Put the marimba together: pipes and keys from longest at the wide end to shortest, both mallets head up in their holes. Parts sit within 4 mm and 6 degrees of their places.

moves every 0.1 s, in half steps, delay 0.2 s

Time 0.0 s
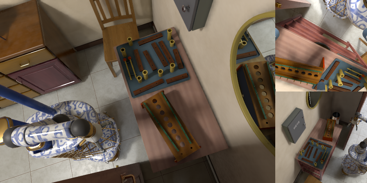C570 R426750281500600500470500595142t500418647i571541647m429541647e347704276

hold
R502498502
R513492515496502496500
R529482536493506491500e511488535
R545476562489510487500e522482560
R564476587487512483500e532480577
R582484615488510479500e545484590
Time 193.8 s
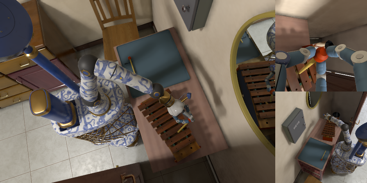C570 R541759299567560457470469410020t500482646i516509645m486508645e427692351

R511486441514522471500
R508492448512520471500
R512502447510516475500
R513516437507512483500
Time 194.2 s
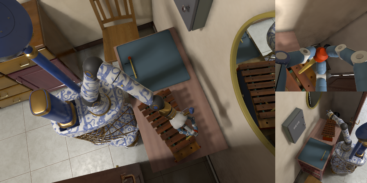C570 R544754283572550452451488414020t500482646i516509645m486508645e433694350

R511544443505506492500
R505568458502502498500
R502564478
R500546494
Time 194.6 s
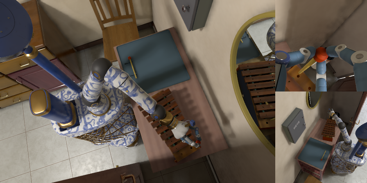C570 R546758271574544448443500418020t500482646i516509645m486508645e442697349

R498522500
hold
R500500500
Ri485489492m514490491
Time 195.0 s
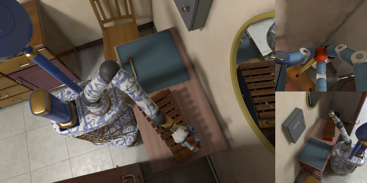C570 R547768268574544448442500418020t500482646i516509645m486508645e448701348

hold
R498504500502500500500
R498508500504500502500
R498510500506500502500
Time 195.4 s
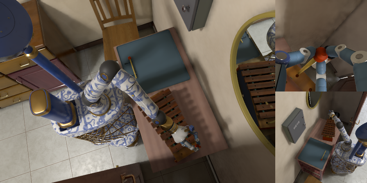C570 R547768268574544448442500418020t500482646i516509645m486508645e448701348

R498508500506500502500
R498504502
hold
hold
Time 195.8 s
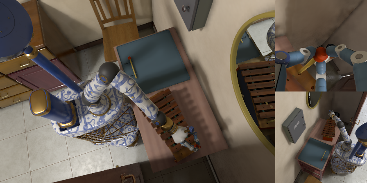C570 R546770268573547450442502418020t500482646i516509645m486508645e448700346

hold
R500500498498500500500
R498502498
R498502498498500500500
